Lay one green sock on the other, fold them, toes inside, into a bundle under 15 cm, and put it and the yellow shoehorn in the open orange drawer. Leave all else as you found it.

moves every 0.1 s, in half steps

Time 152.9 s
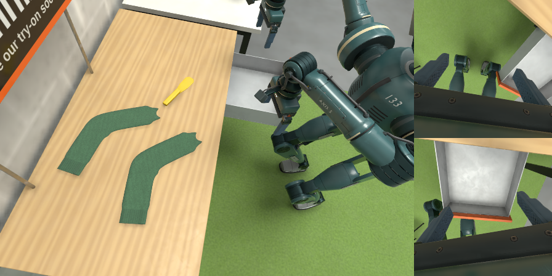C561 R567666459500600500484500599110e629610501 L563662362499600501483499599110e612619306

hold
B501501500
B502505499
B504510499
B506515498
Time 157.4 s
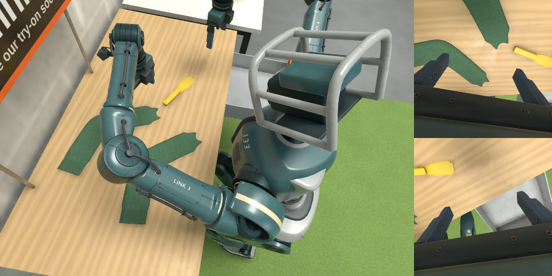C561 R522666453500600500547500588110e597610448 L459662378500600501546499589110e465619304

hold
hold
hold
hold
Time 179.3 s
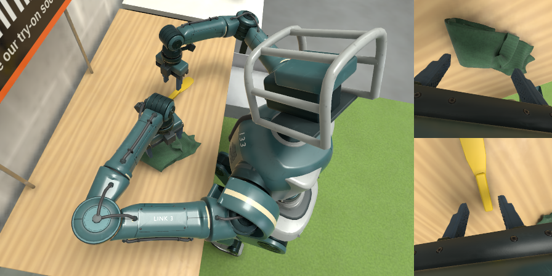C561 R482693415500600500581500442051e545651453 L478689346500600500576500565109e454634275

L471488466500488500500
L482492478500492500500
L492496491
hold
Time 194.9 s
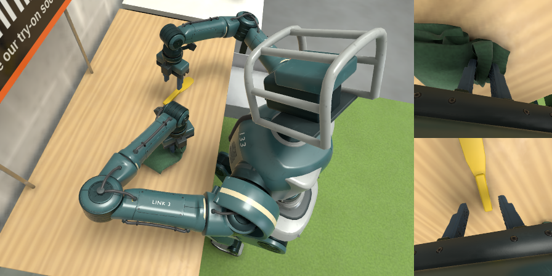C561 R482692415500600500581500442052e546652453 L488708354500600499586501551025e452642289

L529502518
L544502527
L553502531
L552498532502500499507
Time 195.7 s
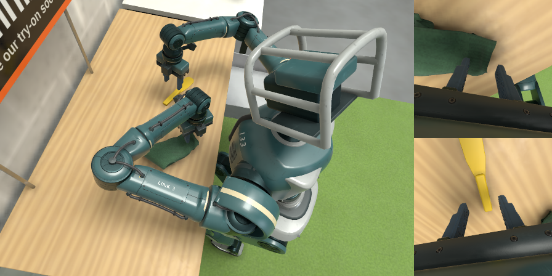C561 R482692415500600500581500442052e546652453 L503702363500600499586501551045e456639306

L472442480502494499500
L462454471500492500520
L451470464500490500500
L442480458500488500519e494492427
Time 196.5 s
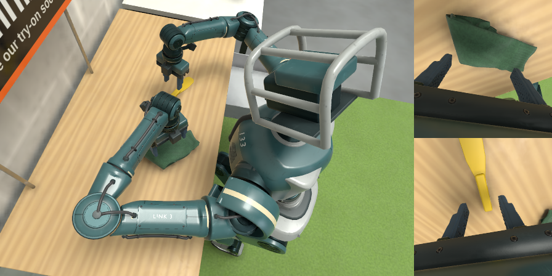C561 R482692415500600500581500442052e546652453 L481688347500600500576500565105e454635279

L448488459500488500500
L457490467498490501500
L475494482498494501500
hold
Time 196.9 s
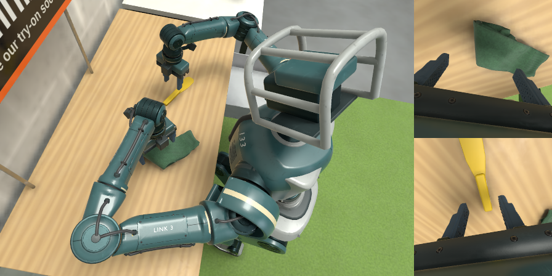C561 R482692415500600500581500442052e546652453 L474687341500600500572500569110e455636269

hold
hold
R500522500 L509518515
R500544500500498500500 L519538528
R501564502 L522556533e490514541
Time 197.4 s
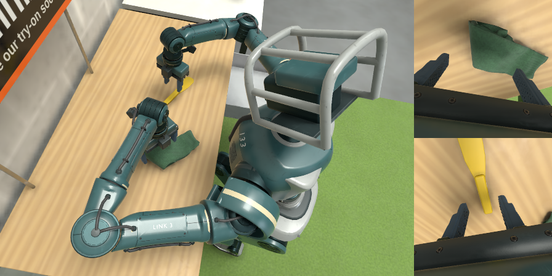C561 R482697415500600500582500442052e546654453 L476690344500600500572500569110e454638272

R501568502500498500500 L519562528e491518536
R503564501 L513566518e492526526
R503552501 L505566509e493532511
R500528500 L501558502502500499500e496530505
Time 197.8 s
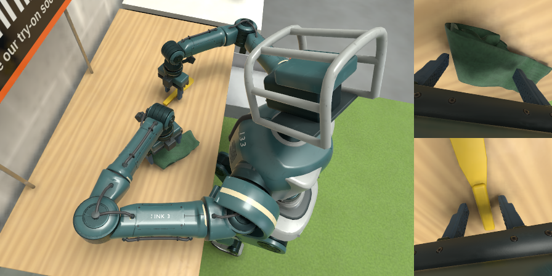C561 R483709415500600500582500443052e547660454 L478704348500600499572501569110e452642278

R500510500 L502546499e497522499
L501526497
hold
L499504498
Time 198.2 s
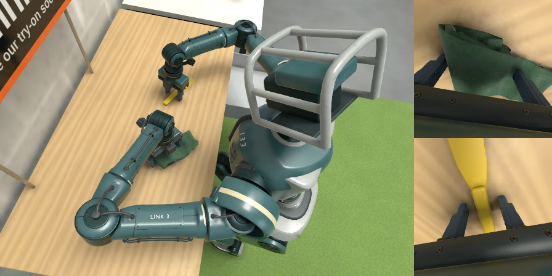C561 R483711415500600500582500443052e547661454 L478709348500600501572499569110e452645278

hold
hold
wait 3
R500502500500498500460 L498506497498500501485
R500504500500498500460 L495506496498500501470
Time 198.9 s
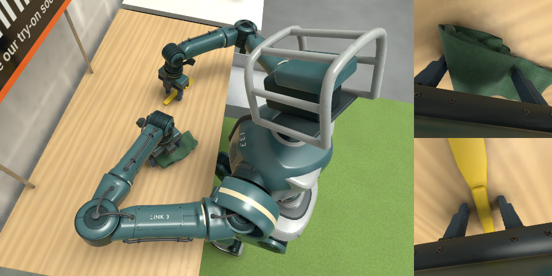C561 R483711415500600500583500444045e547661454 L478710348501600502572498569100e452646278

R500504500500500500460 L494506494
R498502501502500499460 L493506492497500502490
L493506492497500502490
R498502501500500500500 L494506494497500502490
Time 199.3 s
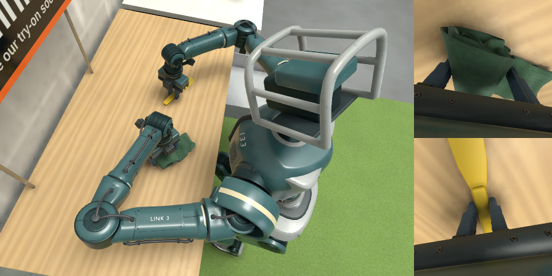C561 R483711415500600501583500444021e547661453 L478710347501600502572498569082e452646276

R500502500 L494506494497500502490
L493506492497500502490
L493506492497500502490
L493506492497500502490
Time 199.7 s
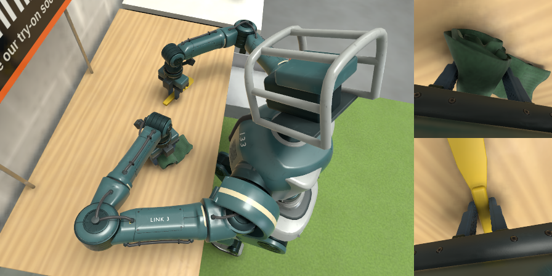C561 R483711415500600500583500444021e547661453 L477709346501600501572498569067e452646275

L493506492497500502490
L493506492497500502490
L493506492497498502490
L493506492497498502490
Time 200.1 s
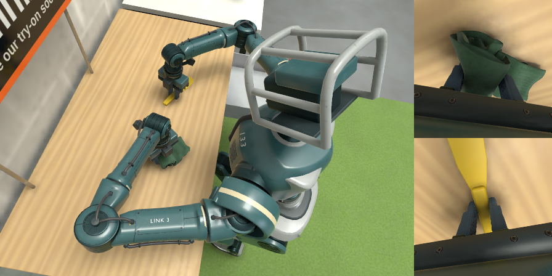C561 R483711415500600500583500444021e547661453 L476709346501600501572499569048e452646275

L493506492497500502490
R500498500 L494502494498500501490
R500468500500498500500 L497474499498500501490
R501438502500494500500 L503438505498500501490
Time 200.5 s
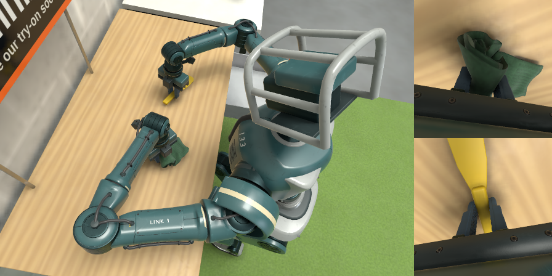C561 R483707415500600500583500444021e547660454 L475706345501600501572499569030e452645274

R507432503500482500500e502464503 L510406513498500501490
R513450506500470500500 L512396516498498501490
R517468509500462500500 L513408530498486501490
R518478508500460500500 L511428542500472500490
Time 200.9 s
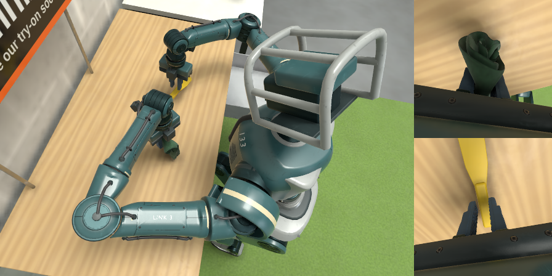C561 R485697416500600500593500464016e549654455 L478686350500600500567500574022e454635278

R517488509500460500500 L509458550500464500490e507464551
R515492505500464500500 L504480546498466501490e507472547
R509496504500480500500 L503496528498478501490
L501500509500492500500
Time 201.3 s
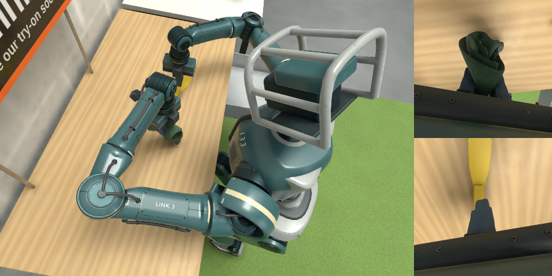C561 R488696417500600500599500483000e551654456 L479682358500600499552501585021e455630287

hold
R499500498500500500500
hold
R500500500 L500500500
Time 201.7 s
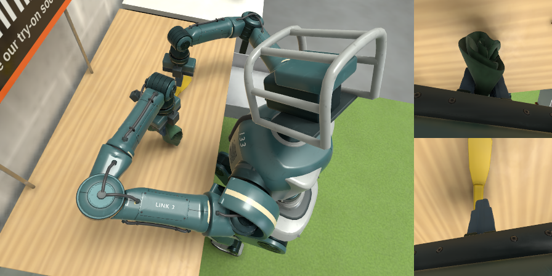C561 R488696417500600500599500483000e551654456 L479682357500600500552500585021e455630287

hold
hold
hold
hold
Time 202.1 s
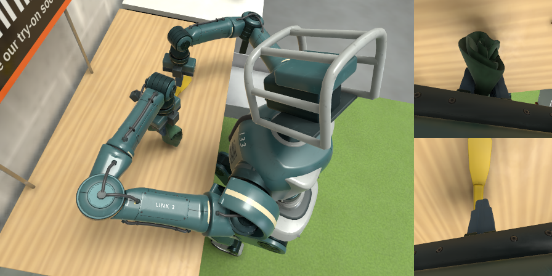C561 R488695417500600500599500483000e551654456 L479682357500600500552500585021e455630287

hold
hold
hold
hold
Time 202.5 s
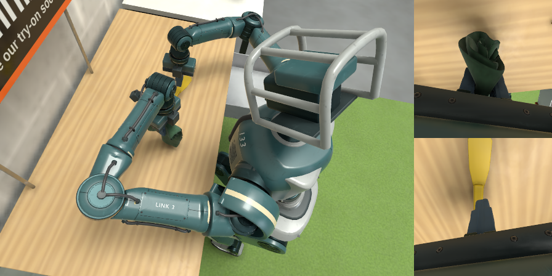C561 R488696417500600500599500483000e551654456 L479682357500600500552500585021e455630287

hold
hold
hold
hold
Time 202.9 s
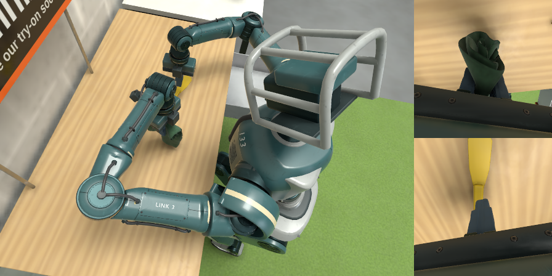C561 R488696417500600500599500483000e551654456 L479682357500600500552500585021e455630287

hold
R497504499500508500510
R493508497500516500524
R490512494500520500500
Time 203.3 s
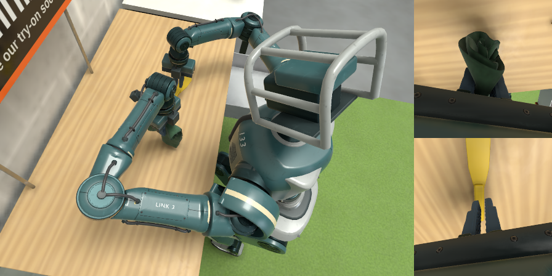C561 R487697417500600500597500476014e551654456 L479682357500600500552500585021e455630287

R489514493500522500529
R489518493500524500500
R489524493500524500521
R491536493500520500500
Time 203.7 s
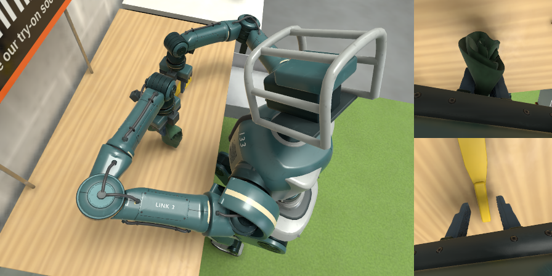C561 R485701415500600500592500460048e548656455 L479682357500600500552500585021e455630287

R494546494500514500507
R496550498
R497544499
R500526500
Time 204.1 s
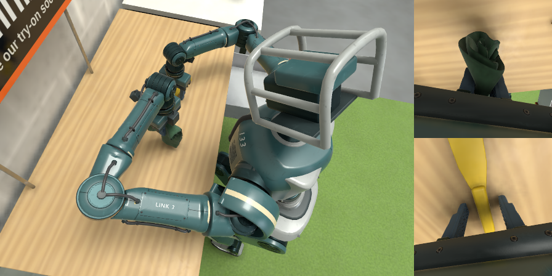C561 R484710415500600500590500456052e548660454 L479682357500600500552500585021e455630287

hold
hold
R500500500
R500500500498500501460
R500502500498500501460
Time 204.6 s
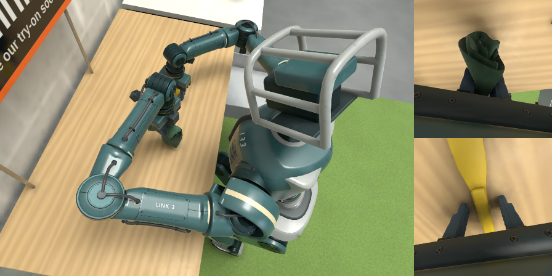C561 R484711415500600500590500456046e548661454 L479682357500600500552500585021e455630287

R500504500500500500460
R500504500500500500463
hold
hold
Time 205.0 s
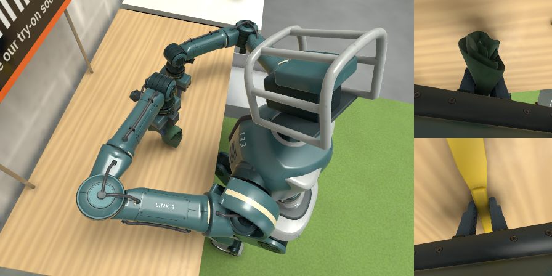C561 R484711415500600500590500456022e548661454 L479682357500600500552500585021e455630287

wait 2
R498498501 L499500498
R498472501 L495500487
R499442498500496500500 L490500471
R502434492502484499500e492466498 L487498463
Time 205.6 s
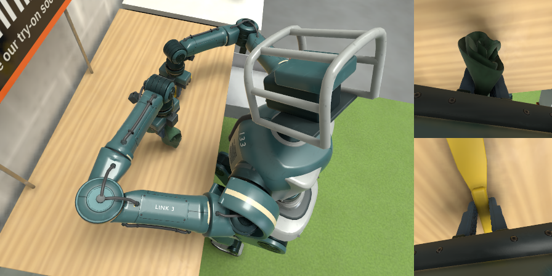C561 R484705415500600500590500457021e548659454 L478682355500600500552500585021e455631284

R502448485502472499500e488466495 L488500468
R501464483500464500500e491476496 L493500481
R500478481500464500500e490492494
R501486483500464500500e490496494
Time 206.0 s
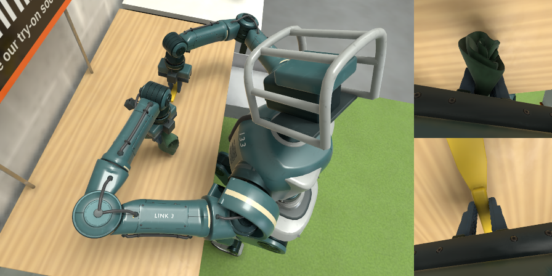C561 R484697412500600500598500479021e546654453 L477682350500600500552500585021e455631279

R501492483500464500500
R500494481500464500500
R500494481500464500500
R500496481500464500500
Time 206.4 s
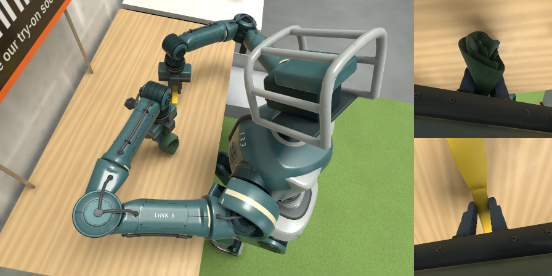C561 R485695408500600500600500505021e544654452 L477682350500600500552500585021e455631279

R501498483500464500500
R501498483500464500500
R500498481498464501500
R502500480498462501500
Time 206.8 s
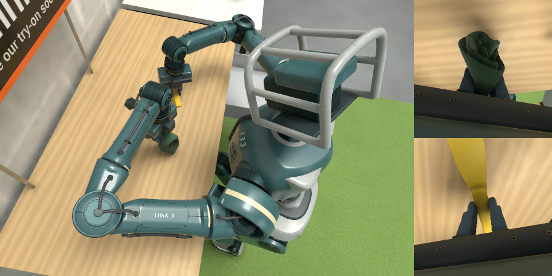C561 R485695404500600500595500531021e542654451 L477682350500600500552500585021e455631279

R503500482500462500500
R501500483500464500500
R501500483500466500500
R500500484500470500500
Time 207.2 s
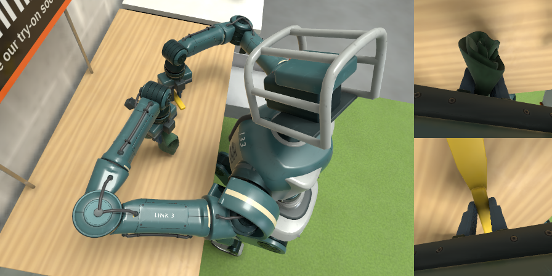C561 R485695400500600499584500555021e540654450 L477682350500600500552500585021e455631279

R500500488501476502500
R500500493500486500500
R501500497500494500500
hold
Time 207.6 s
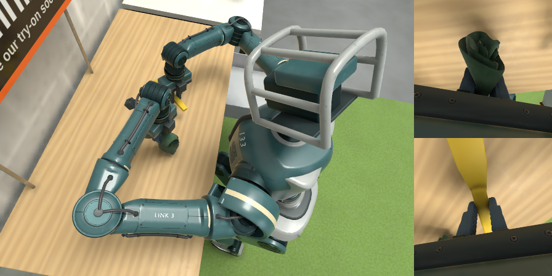C561 R485695399500600499576500565021e539654449 L477682350500600500552500585021e455631279

hold
B500500498
B499499491
B499497480
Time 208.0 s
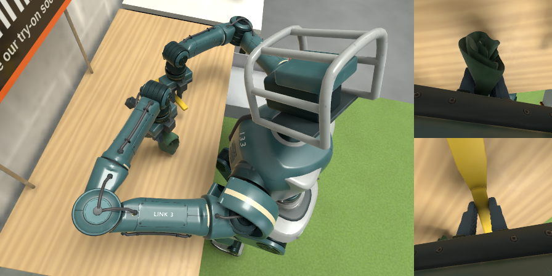C561 R486695400500600500577500563021e541654449 L477682352500600500554500584021e454631280

B498495468
B498493458
B497492449
B496491441
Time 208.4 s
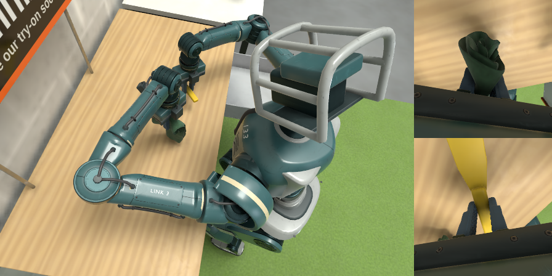C561 R499695412500600500585500553021e557654454 L483682365500600500564500577021e452631295

B495491433
L500500500 B495490427
B495489422
B494488419
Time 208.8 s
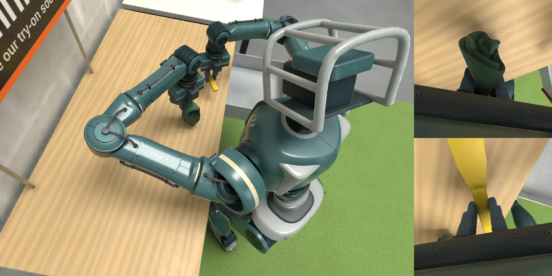C561 R519695425500600500593500536021e586654456 L495682383500600500577500564021e451631322

B494488417
L502500499500502500500 B494488416
L500500500 B495488419
B495488421
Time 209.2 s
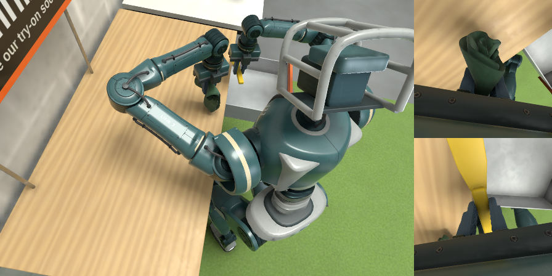C561 R552695438499600500600501510021e621654450 L517682403500600499591500541021e458631354

B495489426
B495490430
B496491437
B496492445
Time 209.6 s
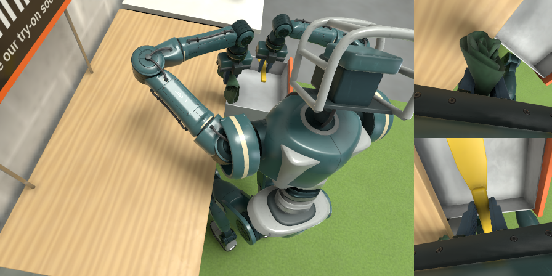C561 R575695442499600500600501492021e649654439 L535682413500600499597501524021e469631378

B497494455
B498495465
B499496475
B499498486
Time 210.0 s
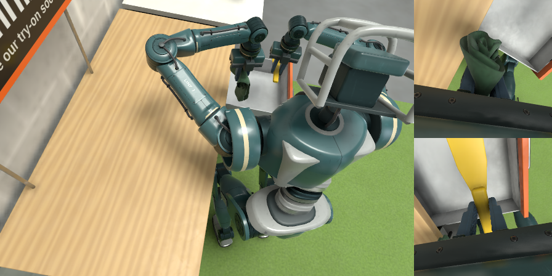C561 R589695442499600500598501481021e662654431 L547682418500600500599500513021e477631390

hold
hold
hold
L502500499500502500500
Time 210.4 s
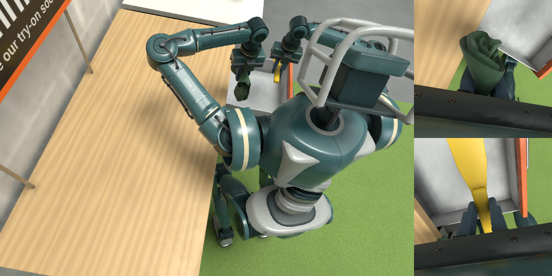C561 R590695442500600500598500481021e663654431 L547682418500600500599500513021e477631391

hold
L500500500
hold
hold
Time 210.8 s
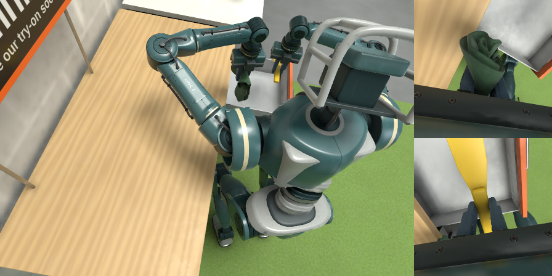C561 R590695442500600500598500481021e663654431 L547682418500600500599500513021e477631391

hold
hold
hold
hold
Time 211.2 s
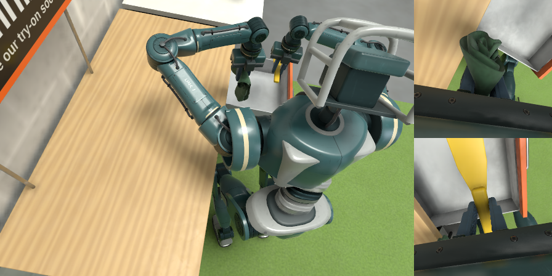C561 R590695442500600500598500481021e663654431 L547682418500600500599500513021e477631391

hold
hold
hold
hold
hold
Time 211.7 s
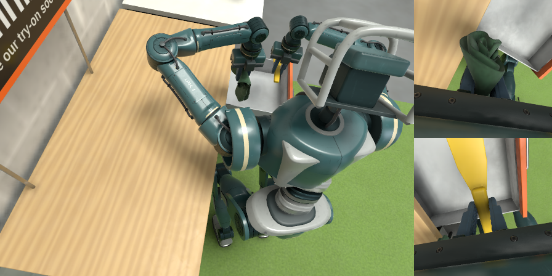C561 R590695442500600500598500481021e663654431 L547682418500600500599500513021e477631391

R498530501
R496562500
R496588500500498500500
R494598501
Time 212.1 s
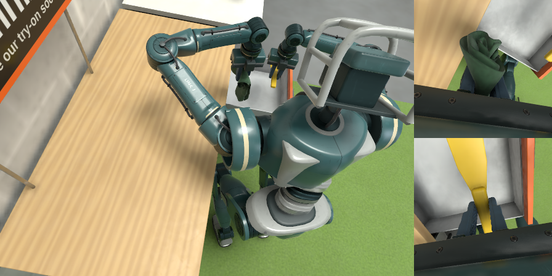C561 R589706442500600500598500481021e663660430 L547682418500600500599500513021e477631391

R494604501
R494606501500498500500
R494604501e496542493
R494602501
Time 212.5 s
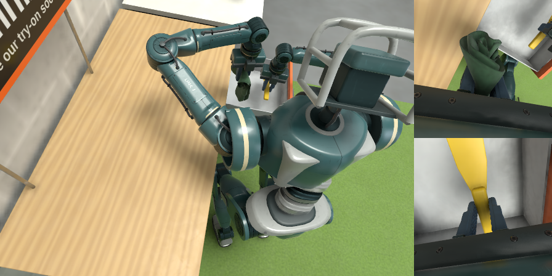C561 R588728442500600499598500482021e662670429 L547682418500600500599500513021e477631391

R497596502503498501500
R497588502
R498568501
R498544501500500500510
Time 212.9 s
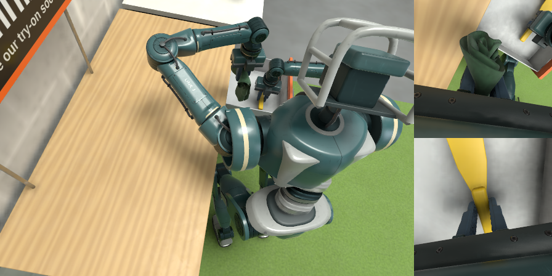C561 R587746442500600500599500483021e660679427 L547682418500600500599500513021e477631391

R500518500
R500502500500500500518
R500490500
R500480500
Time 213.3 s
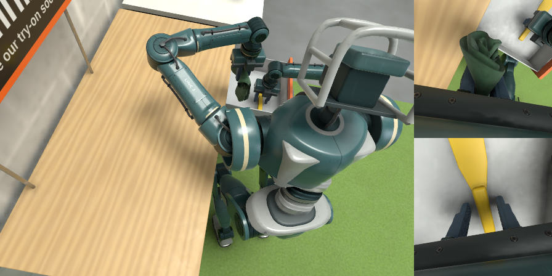C561 R587748442500600500599500483044e660680427 L547682418500600500599500513021e477631391

R500448500
R500414500e509458511
R501396502e508446514
R500394500e503448512
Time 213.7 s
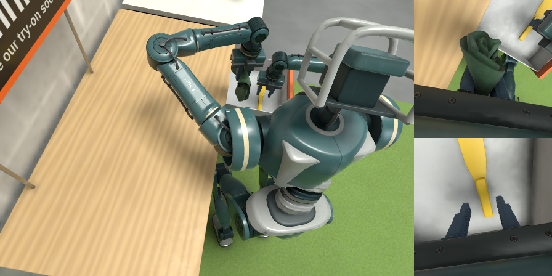C561 R587733442500600500599500483044e661672429 L547682418500600500599500513021e477631391

R500396500e503452510
R502396499e502452508 L503500505500502500500
R504396502e500450507 L513500530500510500500
R510400508e505450504 L527498556500518500500
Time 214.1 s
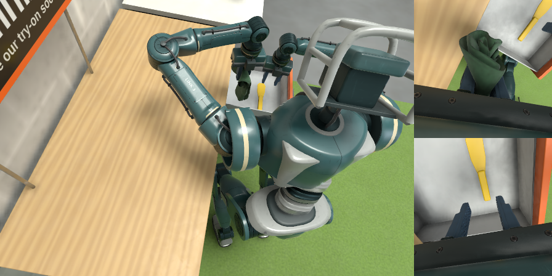C561 R587711442500600500599500483044e662662431 L548682420500600500599500510021e479631392

R529418525 L536498581500524500500
R552440544 L543502591502528499500
R570466559 L544520593502530499500
R576488564 L538540584503526501500
